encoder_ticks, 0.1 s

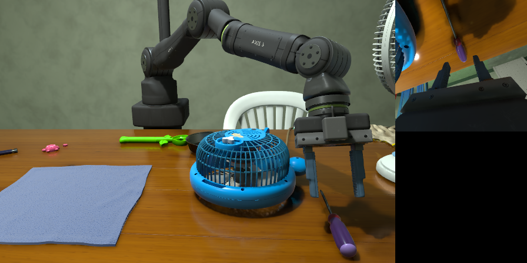R joints -34 77 24 -15 57 48, 768 453 75, 43 4 -90, 12 99 10, 56. Camera 1200 269 297, -96 -9 -27, -9 100 -2
1658,2923,2326,1882,2694,2597,56

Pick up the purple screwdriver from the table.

1660,2939,2310,1885,2693,2588,44
